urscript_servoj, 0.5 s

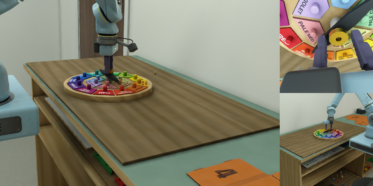R joints 4 38 28 121 -47 33 -98, 474 127 843, 1 0 -100, 61 79 1, 38. Torso joints 494. Base. Camera 3 -894 1126, 48 82 -31, 87 -50 4
servoj([0.0773, 0.6698, 0.4919, 2.1129, -0.8130, 0.5792, -1.7113])
rq_move(119)
set_torso([0.494])
set_base([0.000, 0.000, 0.0000])

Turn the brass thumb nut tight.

servoj([0.2896, 0.7974, 0.7825, 2.0549, -1.1423, 0.7885, -2.5882])
set_torso([0.495])
